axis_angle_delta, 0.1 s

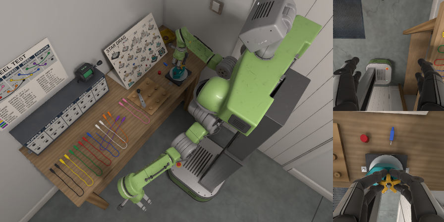R 476 -217 99, 0 0 -100, 7 -100 0, 1, tips 18 -9 145, 18 9 145, -18 18 146, -18 -17 146. L 151 567 152, 1 -1 -100, 100 0 1, 126, tips 18 74 147, 18 -74 147, -18 -74 147, -18 74 147. Base. Camera -26 639 1309, 26 -39 -88, -79 -62 4

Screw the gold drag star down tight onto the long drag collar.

right position: -0.1 -0.4 0.1; rotation: 0.00 0.00 -1.00 18.5; gripper: 0.0; thumb: 0.0 0.5 -0.3; index: 0.0 -0.8 -0.4; middle: 0.0 -1.3 -0.5; ring: 0.0 1.5 -0.6
left position: 0.0 0.0 0.0
